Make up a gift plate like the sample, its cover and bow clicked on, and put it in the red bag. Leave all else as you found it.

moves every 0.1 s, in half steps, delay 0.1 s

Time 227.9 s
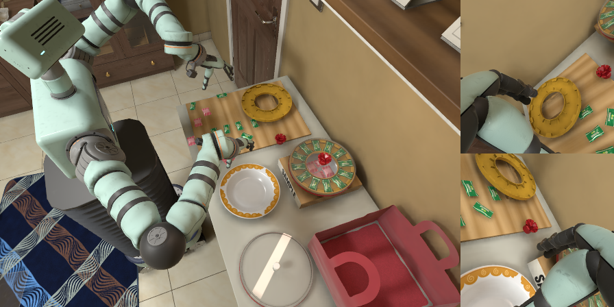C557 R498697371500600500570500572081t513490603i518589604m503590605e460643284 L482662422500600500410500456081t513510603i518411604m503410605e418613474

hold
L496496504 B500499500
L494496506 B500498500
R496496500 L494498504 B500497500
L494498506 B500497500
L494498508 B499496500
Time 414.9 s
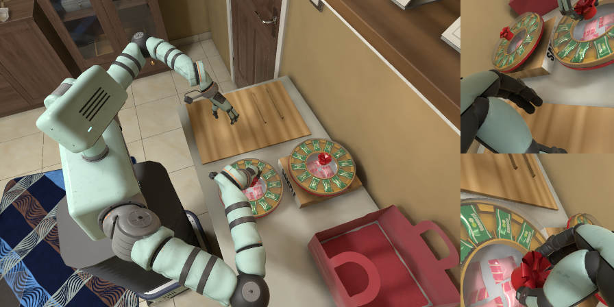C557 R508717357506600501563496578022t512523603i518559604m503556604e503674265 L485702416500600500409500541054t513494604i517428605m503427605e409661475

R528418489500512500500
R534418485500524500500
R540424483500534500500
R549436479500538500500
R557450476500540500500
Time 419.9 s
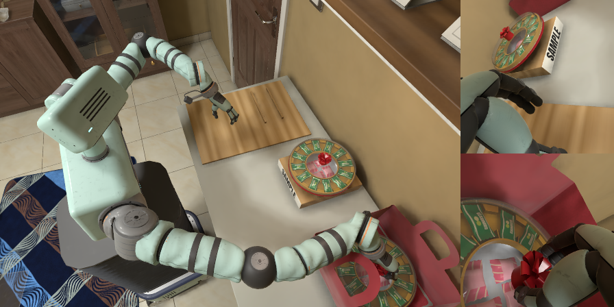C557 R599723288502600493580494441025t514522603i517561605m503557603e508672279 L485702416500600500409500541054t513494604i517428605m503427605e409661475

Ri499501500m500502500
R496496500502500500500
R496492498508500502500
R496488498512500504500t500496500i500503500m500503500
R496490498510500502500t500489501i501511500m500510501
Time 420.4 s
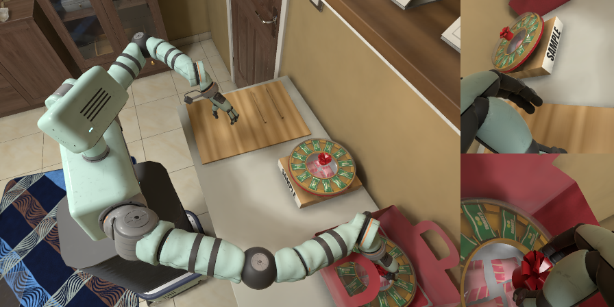C557 R599723288501600496580497441029t514520603i515563605m503559604e508672278 L485702416500600500409500541054t513494604i517428605m503427605e409661475

R496492500t499482501i502516500m500514501
Rt499485501i502511501
Rt499492500i501503500m500507500
Rt500499500m500503500
R496492500m500502501
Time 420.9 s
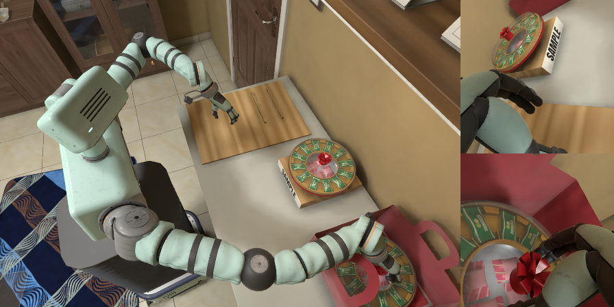C557 R599722288500600500580500440059t513503604i517577605m503573605e508672278 L485702416500600500409500541054t513494604i517428605m503427605e409661475

R496466500
R496436500
R494410502
R490392510
R475394537
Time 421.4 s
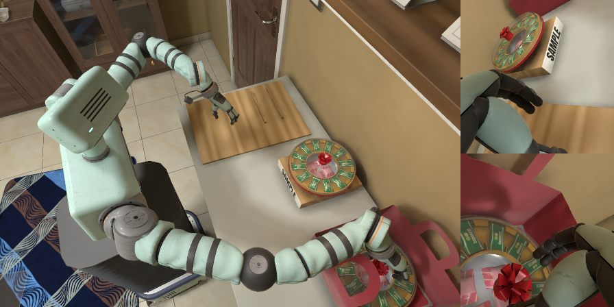C557 R599710288500600500580500440058t513504604i517575605m503575606e508666277 L485702416500600500409500541054t513494604i517428605m503427605e409661475

R458402563500498500500
R438422578500492500500e494462488
R420444586500482502500e487466476
R402456579500468502500
R392462567500458502500
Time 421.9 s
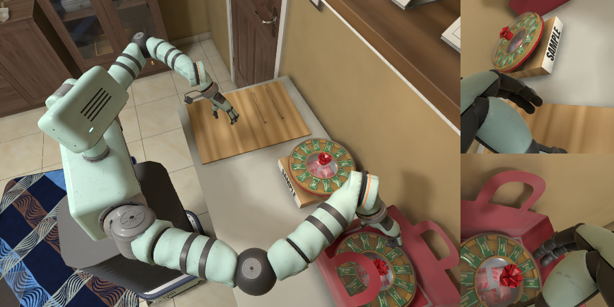C557 R586687305501600500584499446058t513504604i517575605m503575606e505655273 L485702416500600500409500541054t513494604i517428605m503427605e409661475

R390468559500456502500
R395470555500458502500
R407474548500462504500
R423478540502468504500
R455488521502482502500
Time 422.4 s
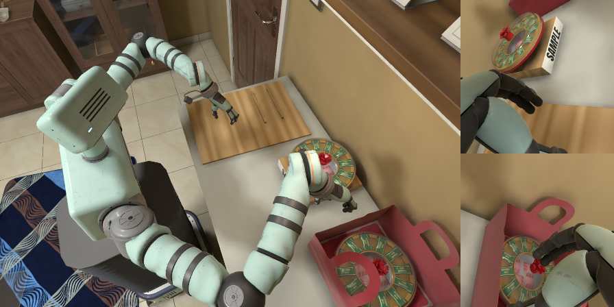C557 R558678321501600499598499483058t513504604i517575605m503575606e498650261 L485702416500600500409500541054t513494604i517428605m503427605e409661475

R484496506500494502500
hold
R498498500
hold
hold
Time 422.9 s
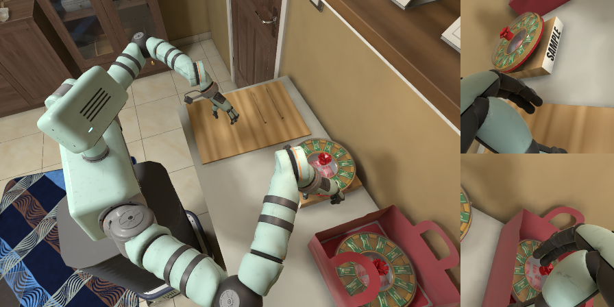C557 R553677324500600500600500491058t513504604i517575605m503575606e497649259 L485702416500600500409500541054t513494604i517428605m503427605e409661475

hold
hold
hold
hold
hold
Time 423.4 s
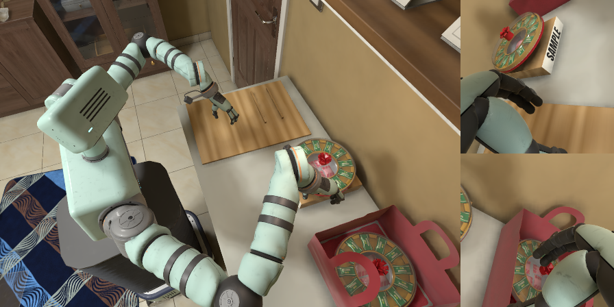C557 R552677324500600500600500491058t513504604i517575605m503575606e497649259 L485702416500600500409500541054t513494604i517428605m503427605e409661475

hold
hold
hold
hold
hold
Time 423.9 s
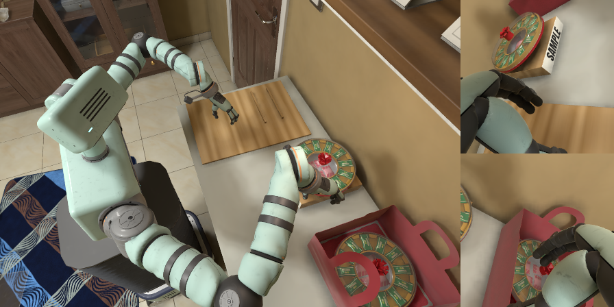C557 R552677324500600500600500491058t513504604i517575605m503575606e497649259 L485702416500600500409500541054t513494604i517428605m503427605e409661475

done
